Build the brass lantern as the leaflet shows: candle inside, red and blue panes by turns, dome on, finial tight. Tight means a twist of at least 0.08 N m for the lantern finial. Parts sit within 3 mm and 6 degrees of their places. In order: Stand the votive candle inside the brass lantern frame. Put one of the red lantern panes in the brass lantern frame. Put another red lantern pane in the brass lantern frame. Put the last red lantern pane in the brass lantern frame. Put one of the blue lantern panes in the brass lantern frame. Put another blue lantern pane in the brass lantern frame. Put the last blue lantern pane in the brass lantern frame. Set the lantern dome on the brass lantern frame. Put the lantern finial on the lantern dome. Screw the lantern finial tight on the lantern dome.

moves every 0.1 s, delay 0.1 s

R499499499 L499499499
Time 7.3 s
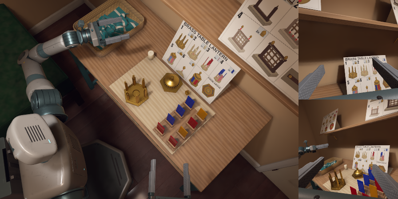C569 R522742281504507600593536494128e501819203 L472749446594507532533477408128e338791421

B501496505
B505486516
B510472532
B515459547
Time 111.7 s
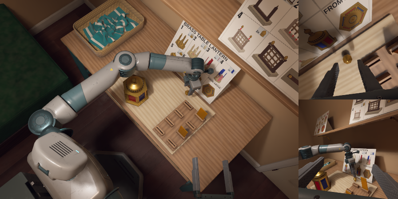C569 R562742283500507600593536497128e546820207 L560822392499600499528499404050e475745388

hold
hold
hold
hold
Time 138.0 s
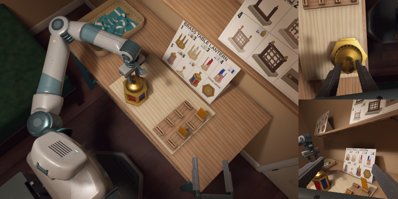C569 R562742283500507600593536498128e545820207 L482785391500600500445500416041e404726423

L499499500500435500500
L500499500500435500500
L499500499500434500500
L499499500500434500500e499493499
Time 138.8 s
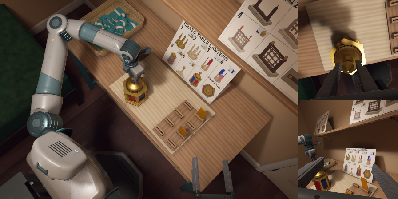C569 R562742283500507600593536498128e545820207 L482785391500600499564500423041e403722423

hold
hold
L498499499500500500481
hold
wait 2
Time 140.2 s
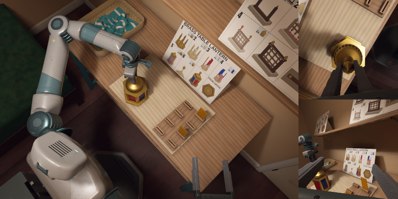C569 R562742283500507600593536498128e545820207 L482785391500600500453500412029e404726423

L499499499500566500500
L499499499500566500500e502507501
L499500499500566500500
L499500499500566500500
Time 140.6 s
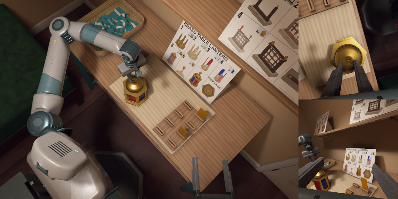C569 R562742283500507600593536498128e545820207 L482785391500600500404500472029e404728423

L499500499500566500500e502508501
L499500499500566500500
L499500499500566500500
L499500499500566500500e503505500
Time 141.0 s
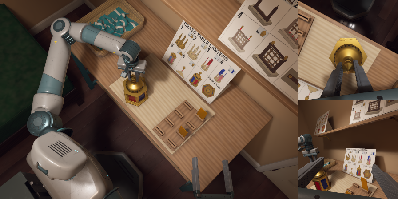C569 R562742283500507600593536498128e545820207 L482785391500600500412500548029e405730424

L499500499500563500500
L499500499499556500500
L499500499499548500500
L499500499499540500500
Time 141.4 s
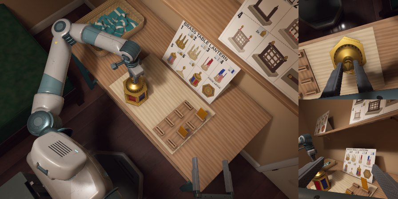C569 R562742283500507600593536498128e545820207 L482786391500600500454500589029e405732424

L499499499500534500500
L498499499500528500500
L498499499500520500500
hold
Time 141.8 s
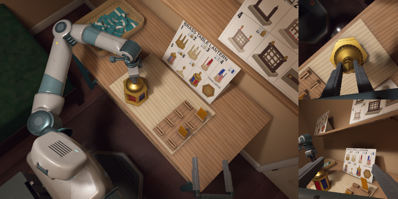C569 R562742283500507600593536498128e545820207 L482785391500600500489500599029e405733424

hold
hold
hold
L500500499500501500517
hold
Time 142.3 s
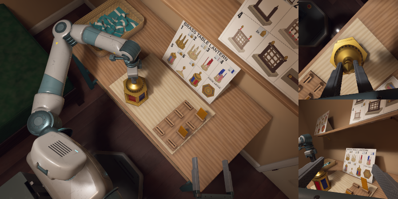C569 R562742283500507600593536498128e545820207 L482786391500600500491500600046e405734424

hold
L499499499
L498495499
L498487499e501491499
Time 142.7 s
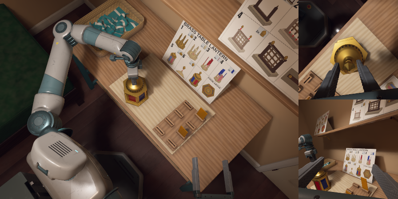C569 R562742283500507600593536498128e545820207 L482785391500600500492500600046e406734424

L497478498e500487499
L495471496e500482498
L487470489
L475475479
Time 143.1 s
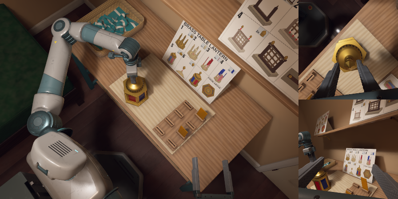C569 R562742283500507600593536498128e545820207 L481777390500600500491500600046e405728423

L463481470
L455485464
L454487463
L456488464499500500500e479489499
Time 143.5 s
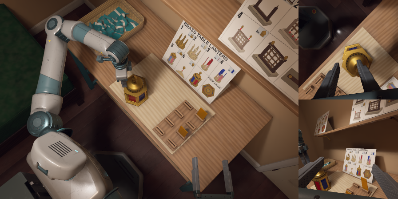C569 R562742283500507600593536498128e545820207 L467771379500600501491499600046e398725423

L460490467e482488498
L465491471e485489498
L471494476e490491498
L478496481
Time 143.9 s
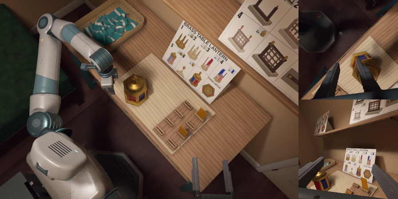C569 R562742283500507600593536498128e545820207 L455768369501600501492499600046e393720423

L485498487
hold
hold
hold
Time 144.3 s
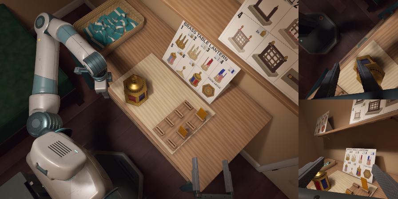C569 R562742283500507600593536498128e545820207 L452768366500600500491500600046e391719422

hold
hold
hold
hold
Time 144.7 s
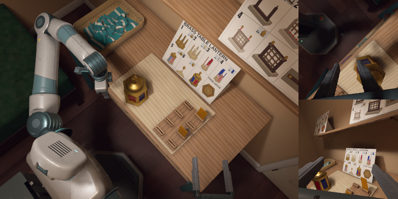C569 R562742283500507600593536498128e545820207 L452768366500600500492500600046e391719422

hold
hold
hold
hold
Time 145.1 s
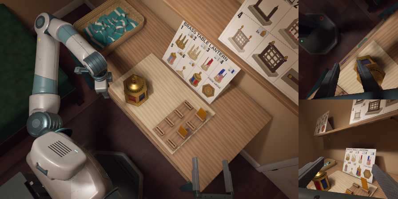C569 R562742283500507600593536498128e545820207 L452768366500600500492500600046e391719422

done
